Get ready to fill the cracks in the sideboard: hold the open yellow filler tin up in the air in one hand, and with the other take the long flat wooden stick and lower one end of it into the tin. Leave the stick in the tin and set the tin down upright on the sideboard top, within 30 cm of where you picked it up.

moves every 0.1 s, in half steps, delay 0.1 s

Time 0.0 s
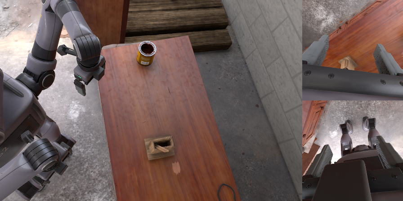C566 R461714275499600501447500415094e405672231 L481702345500600499553500585094e449672406

hold
L505502497498496500500
L512508495494490499500e511508505
L523516489488478499500e524518512
L538524480482464500500e523520514
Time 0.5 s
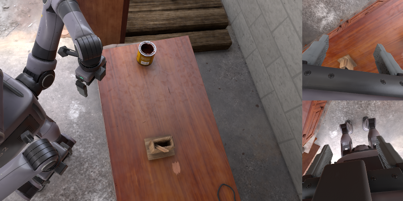C566 R461714274499600501447500415094e405672231 L483703345501600497549502587094e450672407

L552532474475450500500
L562538468471442501500
L566542467466438506500
L568542465463436509500
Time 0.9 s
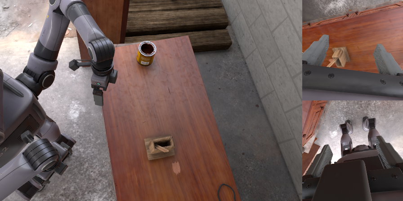C566 R461714274499600501447500415094e405672231 L494710339504598479514520597094e454676409

L568542465462438511500
L568540465464440514500
L568540467463442518500e517518506
L568538467460442521500
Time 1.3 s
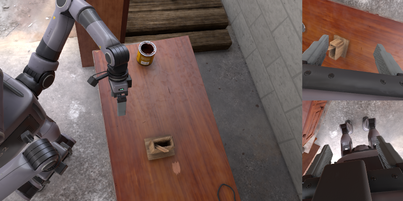C566 R461714275499600501447500415094e405672231 L508719331509590457469544584094e458681411

L568538467459444525500
L568538465458446529500
L568538465457450533500
L568536467456452535500
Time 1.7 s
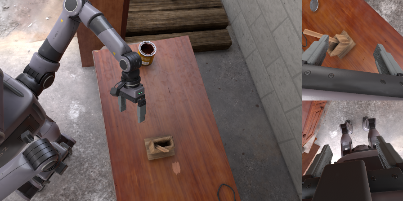C566 R461714275499600501447500415094e405672231 L522727324513576437432553550094e464685412

L567536469458454537500
L568536467457456541500
L568534467455460542500
L567534469454464544500
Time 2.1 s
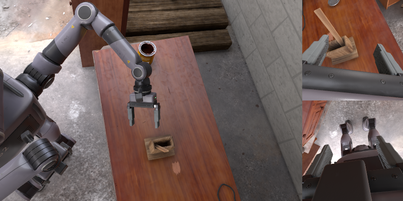C566 R461714275499600501447500415094e405672231 L536734317516559421408539510094e473693411

L564532473456468543500
L560528476461474540500
L544520482470482530500
L530512489481488520500
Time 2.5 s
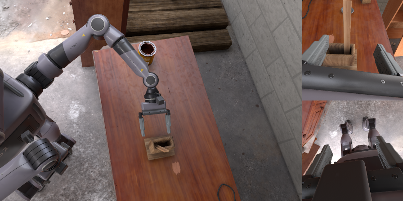C566 R461714275499600501447500415094e405672231 L548741312519541411402507483094e483704407

L516504496489492510500
L505500497
hold
hold
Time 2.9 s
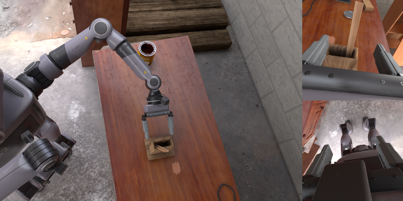C566 R461714275499600501447500415094e405672231 L551742310520536409402500478094e485707406

L500500498
L502504490
L505510481500500500460
L509518463500500500460
L512522450500500500460
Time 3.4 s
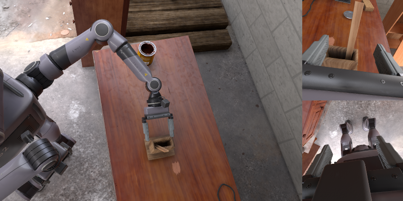C566 R461714275499600501447500415094e405672231 L552744308520536409402500478094e486707405

L514524444
L513520448500498500476
L509514463
L506508477
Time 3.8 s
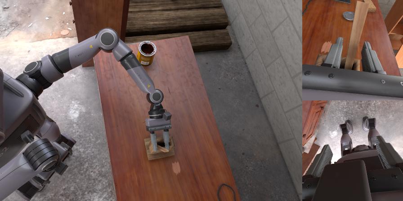C566 R461714275499600501447500415094e405672231 L554748296520536409402499478040e492708396

L503504488
hold
hold
L500500502500500500460
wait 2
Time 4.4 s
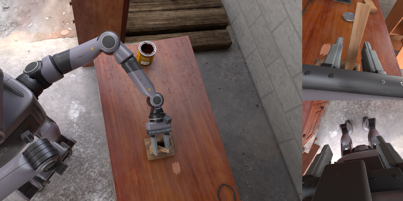C566 R461714275499600501447500415094e405672231 L554749294521536409402499478040e494708393

hold
hold
hold
hold
hold
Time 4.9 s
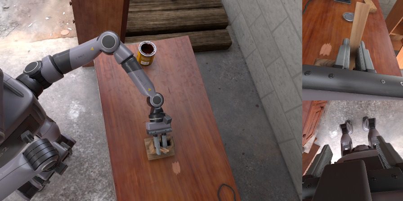C566 R461714275499600501447500415094e405672231 L554749294520536409402499478017e494708393

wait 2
L500490498
L501476494
L503452488
R500498500500500500461 L504432483
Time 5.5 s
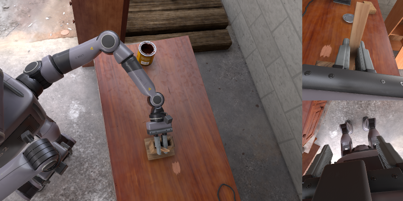C566 R461714275499600501447500415094e405672231 L555744293521536409403499478017e493706392

R504494501501500496500 L505416479
R509488504502500492500 L505408479
R518474511503500486500 L499404479500502500500
R527460515505498479500 L486404480500506498500
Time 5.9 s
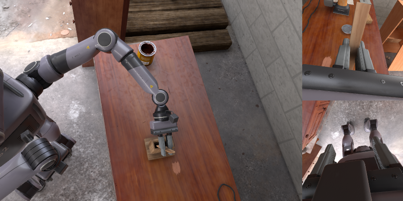C566 R463712275503600501447503415065e405672231 L556728289520536409402499478017e492698389

R536448519507498471500 L456416487504514499500
R542440521508498467500 L423432495506522499500e468454506
R546436524509498465500 L401448502506528499500
R546436524509498465500 L393460509506532499500
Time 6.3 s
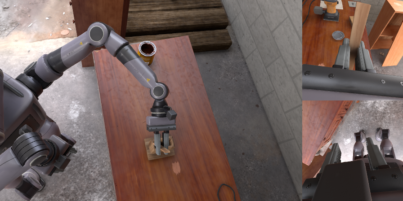C566 R472699279526596507451520415055e403669234 L541710287508539408400501492017e485687388

R546434524507498463500 L388466511508534500500
R546432524507498463500e485486517 L388466511508534500500
R544432523509498463500e487486517 L386466511508532500500
R544434523509498465500e492490515 L390466512508532500500
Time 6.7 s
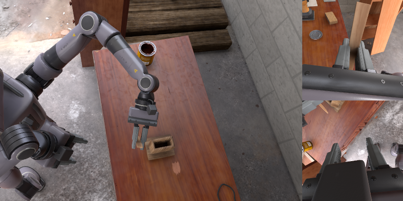C566 R480687283548587511458534416055e401667237 L521704290489544411401501513017e480684393

R538442520506498468500 L401470510508530500500
R533450516504498474500 L417476510506526501500
R522464512505498481500 L441484506504518501500
R515478508503500488500 L464488505502512500500
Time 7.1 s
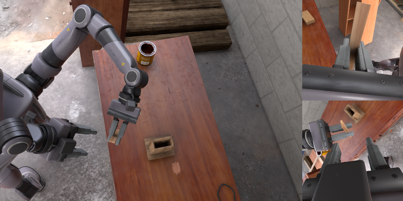C566 R488675287565574516468546417055e400666240 L501698293472548417405500532017e474680397

R506492501501500494500 L483494502
R502498500
hold
hold
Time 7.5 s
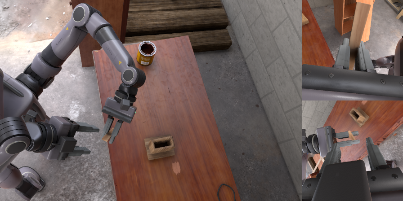C566 R489674288567572516469547417055e400665240 L498697293470549418406500535017e474680397

R509508504
R521518507500500502485
R536532513
R548542516500502502500
R550550516
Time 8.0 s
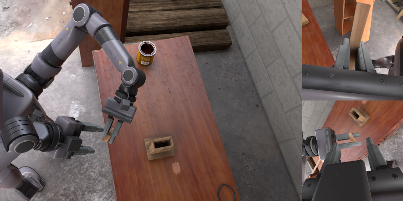C566 R494678290567573516469546417055e405668243 L498697293470549418406500535017e474680397

R544548513
R533536508
R521522505
hold
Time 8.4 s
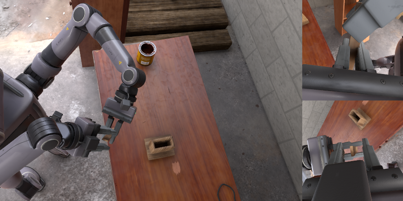C566 R502687292566573515468546417040e410671245 L498697293470549418406500535017e474680397

R502502500
hold
R500500500500500500460
R500500500
hold
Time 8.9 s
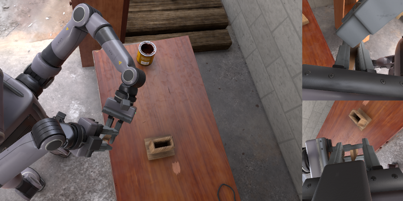C566 R503688292566573515468546417040e411672246 L498697293470549418406500535017e474680397

hold
hold
hold
hold
hold
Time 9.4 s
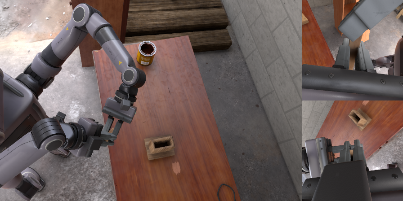C566 R503688292566573515468546417009e411672246 L498697293469549418406500535017e474680397

L500500500498500500528
hold
hold
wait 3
L501496504
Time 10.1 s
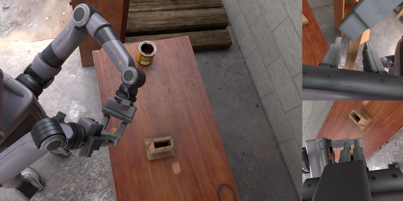C566 R503688292566573515468546417009e411672246 L498697293469548418406500535045e474680397

L505492514
L511482530
L517472547
L519468564502498500500
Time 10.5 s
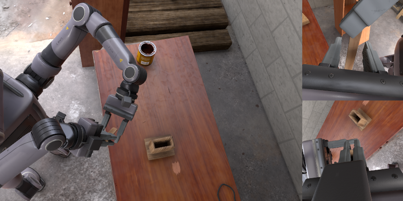C566 R503688292566573515468546417009e411672245 L500696296469548418406500535045e473681399

L521470581502494500500
L516480593500488500540
L510494601500482498540
L504506608502478499540e457554574
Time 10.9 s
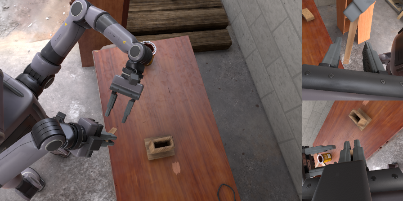C566 R503688292566573515468546417009e411672245 L504689315475548416404500529045e468688411

L500514607502476499540e458566572
L500514601502476499529
L501512589502480499500e482580547
L501512581502482500500
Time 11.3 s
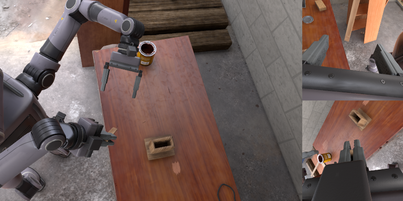C566 R503688292566573515468546417009e411672245 L505691334488549414401501514094e462699422

L501510572502482500500e485562527
L499508570502482499500e461528525
L497506571500484498500e440502524
L498510582500482500500
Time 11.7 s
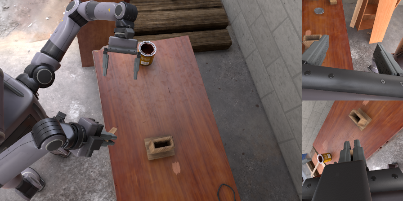C566 R503688292566573515468546417009e411672245 L505693352502549413400502499094e455711430

L503514597500478500500
L505520606498474500500
L506524609499474498500
L509534607499474498500
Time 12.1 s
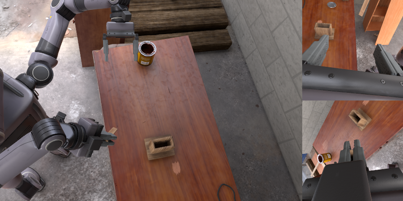C566 R503688292566573515468546417009e411672245 L506695370514548413401502485094e443712433

L512542602498474500500
L515552596496474499500
L521560592496474499500
L524568586496476499500
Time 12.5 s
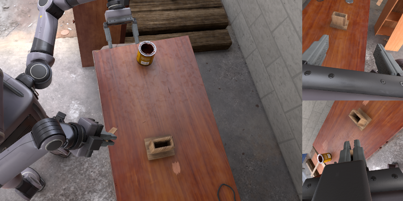C566 R503688292566573515468546417009e411672245 L509705394533545417407503464094e428717435

L525572580496476499500
L527578575496478499500
L529584567497478497500
L532588562497480497500
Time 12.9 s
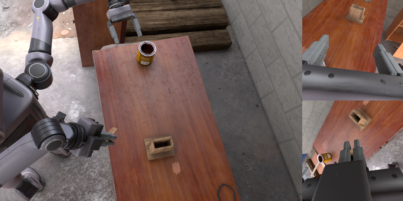C566 R503688292566573515468546417009e411672245 L514719409546542421413502451094e424722436

L533590560494480499500
L532590555494480499500
L533592551494480499500
L532586545497484497500
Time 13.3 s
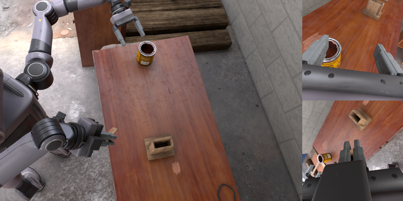C566 R503688292566573515468546417009e411672245 L521737421557538427421501438094e423728436

L527574540497486497500
L521558530498488500500
L514538520498492500500
L508520510
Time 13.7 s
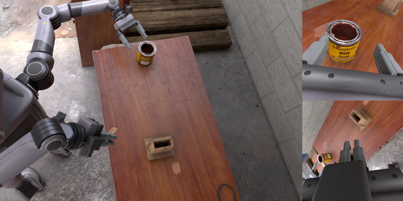C566 R503688292566573515468546417009e411672245 L527754430566535433429500430094e427735436

L503508505500498500500
hold
hold
hold
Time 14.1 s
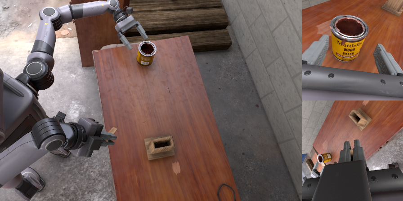C566 R503688292566573515468546417009e411672245 L528756431567534434429500429094e427736436

L502506507
L506512510
L521520499
L533524481
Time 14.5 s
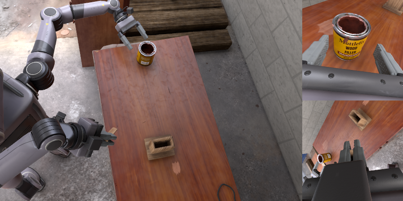C566 R503688292566573515468546417009e411672245 L529758433567534434429500429094e428736436

L543524467
L543522461
L539520460
L536518464
